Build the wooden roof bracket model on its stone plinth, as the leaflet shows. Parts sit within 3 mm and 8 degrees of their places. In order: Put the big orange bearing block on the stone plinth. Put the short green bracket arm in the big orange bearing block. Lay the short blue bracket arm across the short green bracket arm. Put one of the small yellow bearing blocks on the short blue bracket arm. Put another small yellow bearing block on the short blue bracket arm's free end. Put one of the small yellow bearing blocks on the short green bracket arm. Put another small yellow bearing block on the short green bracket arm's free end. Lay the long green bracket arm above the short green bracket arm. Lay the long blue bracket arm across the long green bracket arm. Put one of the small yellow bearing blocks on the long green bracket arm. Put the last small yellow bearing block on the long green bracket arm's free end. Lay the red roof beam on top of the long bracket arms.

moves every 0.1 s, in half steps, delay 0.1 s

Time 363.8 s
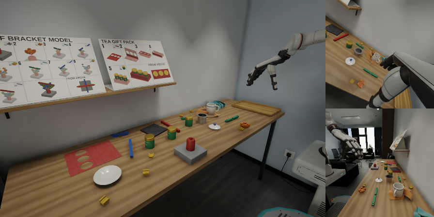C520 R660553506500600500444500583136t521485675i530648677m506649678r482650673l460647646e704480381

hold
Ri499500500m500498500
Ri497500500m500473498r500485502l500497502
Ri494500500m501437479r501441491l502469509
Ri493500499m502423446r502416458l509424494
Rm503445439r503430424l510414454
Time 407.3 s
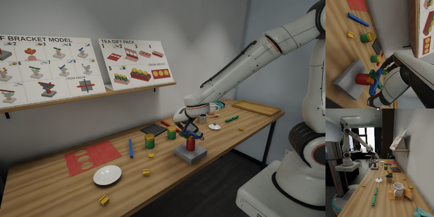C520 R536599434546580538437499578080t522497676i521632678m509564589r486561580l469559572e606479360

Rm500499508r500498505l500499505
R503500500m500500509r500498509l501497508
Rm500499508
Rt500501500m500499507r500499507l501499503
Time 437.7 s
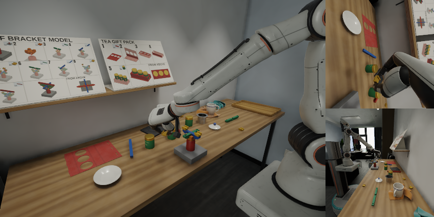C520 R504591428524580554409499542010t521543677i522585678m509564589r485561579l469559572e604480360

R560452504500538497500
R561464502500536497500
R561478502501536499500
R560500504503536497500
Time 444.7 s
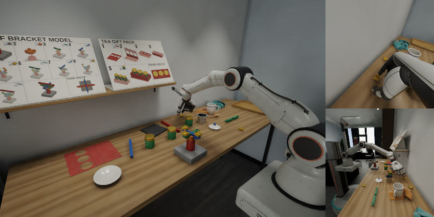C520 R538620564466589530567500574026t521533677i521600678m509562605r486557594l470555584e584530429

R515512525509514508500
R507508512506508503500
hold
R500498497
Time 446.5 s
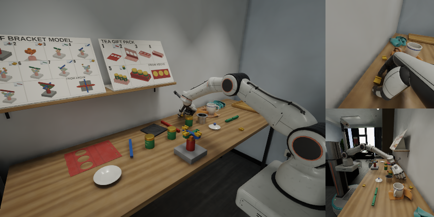C520 R540629567465586536571500570022t522536677i522597679m509562605r486557594l470555584e583536431

Rt500504500i500493499
Rt499504500i500493499
Rt499504500i500494500
Rt499504500i500496500
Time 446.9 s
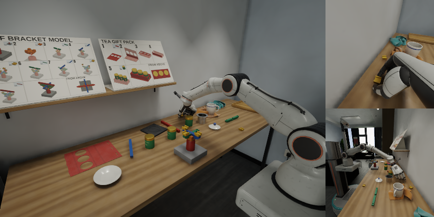C520 R540629567465586536571500570014t522540677i522589678m509562605r486557594l470555584e583536431

Rt499505500i500496500
R501500499500500500500t499505500i500495500
Rt499502500i500498500
Rt500505498i501496498m500500499r500500499
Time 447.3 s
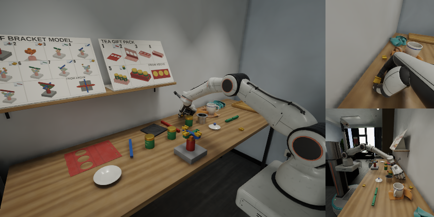C520 R540628567465586536571500570011t522542677i522586679m509562606r486557594l470555584e583536431

R501498499t500510497i502492497m500500496r500500496l500501497
R501486499t500514496i502488496m500499495l501500496
R501470499t500511497i501491497m500500495r500500496l501501496
R501458499t500506499i500494499m500500495r500500496l501501496
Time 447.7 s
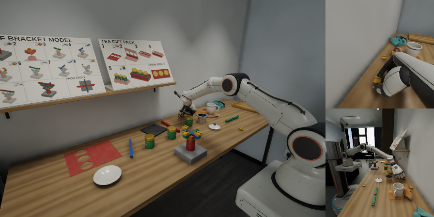C520 R540626567465586536572500570009t522543676i523586678m509562601r486557590l470556581e584534431

R501460499t500505499i500496499m500500496r500500496
R501476499t501505499m500500496r500501496l500500497
Rm500500496r499501497l500501497
R501500499t501506499i501495499m500500496r499501497
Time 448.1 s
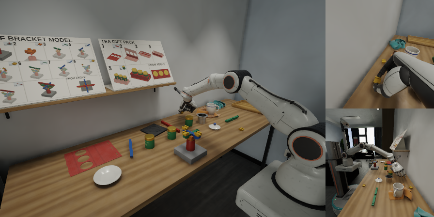C520 R540621567465586536572500570010t522543677i522586678m509562596r486557585l470557577e584532430

Rm500501497r499502498l500501498
R501494496500498500500
R502480480500490500500r500502499
R504460460500480500500
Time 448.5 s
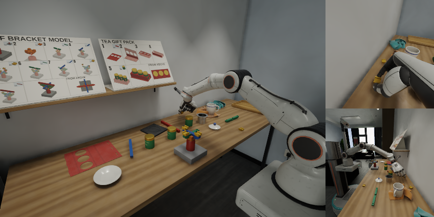C520 R540620566464586535569500572010t522543677i522586678m509563593r486559583l469558575e585529429

R505442445500472500500
R506436435500466500500t501507498i501493497m500500498r500501499
R508436430499462501500t501508498i501491497r500501498l500501499
R508440430497462500500t501510497i501491497m500501497l500501498
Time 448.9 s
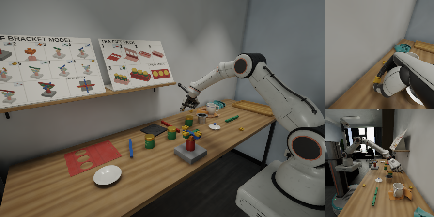C520 R540607552456586526550499587010t522543677i523586678m509563591r486560582l469558574e593509418

R505450442497468500500t501511497i501490497r499501498
R503462453499474501500t501512497i501489497
R503470459499478501500m500500499
R504470460497478500500
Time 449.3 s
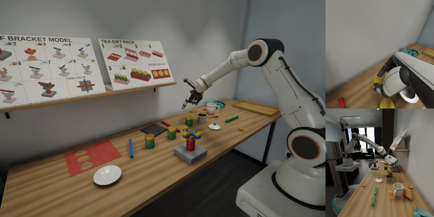C520 R541598541452586517532499595010t522544676i522586678m509564589r485561580l469559573e599500410

R502472460497478500500
R502474463499478501500
R502474463499480501500
R501472458499478501500
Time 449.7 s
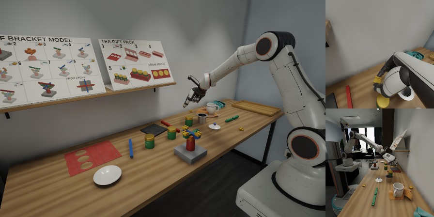C520 R542593533450586510518499598010t522544676i522586678m509564589r485561580l469559573e602496406

R501472452497474500500
R503472450499472501500
R502474445499468501500
R502476436499462501500
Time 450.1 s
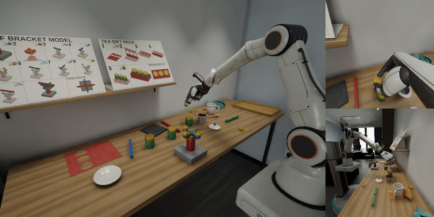C520 R542587521450586499497499600010t522544676i522586678m509564589r485561580l469559573e607490398

R501478432499460501500
R501484429499460501500
R502490431499460501500
R502494431499460501500
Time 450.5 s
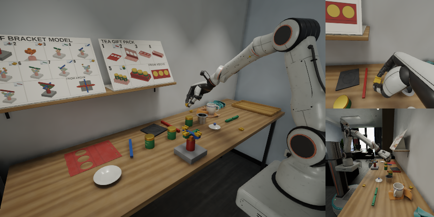C520 R543584505452587485469499595010t522544676i522586678m509564589r485561580l469559573e610487393

R501496429496460502500
R502498428496462502500
R500498421499466501500
R501498408499472501500
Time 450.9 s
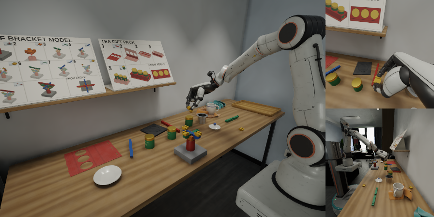C520 R544583489458587473445499583010t522544676i522586678m509564589r485561580l469559573e612485390

R502498398496482502500
R504498394
R504498391
R503502388
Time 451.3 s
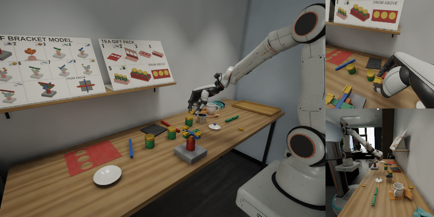C520 R545583466459586470439499579010t522544676i522586678m509564589r485561580l469559573e615480374

R504512391
R502522398
R503532423
R501534455
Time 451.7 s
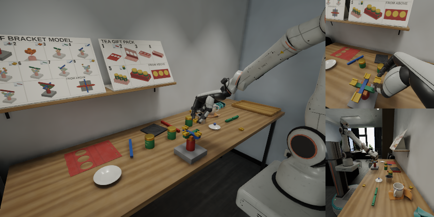C520 R546588445459586470439499579010t522544676i522586678m509564589r485561580l469559573e618478358

R501524482t501509498r500501499
R500508494t501506499i501493498l500500499
Rt501504499i501495498
Ri501495499m500499501r500499501l501500501
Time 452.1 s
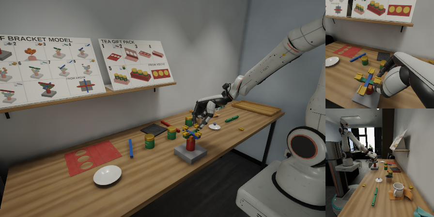C520 R546591443459586469438500579011t522543677i522586678m509564589r486562579l468559572e618478359

Rm500499502r500499502l501499502
R501502499501498499500m500499503
R501506499504498498500
R501508499
